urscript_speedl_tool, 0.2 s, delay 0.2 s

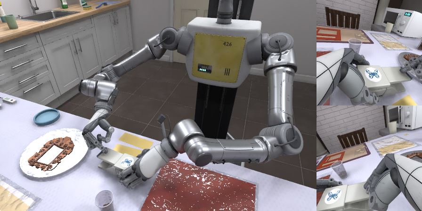R -200 522 482, 44 66 -61, -80 -1 -60, 0, tips 22 47 87, 19 50 134, 7 47 80, -11 43 71. L -113 550 430, -64 68 36, 49 0 87, 61, tips 12 -13 134, 24 -89 135, 6 -90 135, -11 -90 132. Camera 586, -2 57 82, 100 3 0

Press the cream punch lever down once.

speedl(in_tool([0.061, 0.002, -0.055, 0.00, 0.00, 0.00]), a=5) # right
rq_move(254) # right
set_thumb([0.000, 0.000, 0.000]) # right
set_index([-0.001, 0.005, -0.001]) # right
set_middle([0.000, 0.000, 0.000]) # right
set_ring([0.000, 0.000, 0.000]) # right
speedl(in_tool([0.000, 0.000, 0.000, 0.00, 0.00, 0.00]), a=5) # left
rq_move(142) # left
set_thumb([0.000, 0.000, 0.000]) # left
set_index([0.000, 0.000, 0.000]) # left
set_middle([0.000, 0.000, 0.000]) # left
set_ring([0.000, 0.000, 0.000]) # left
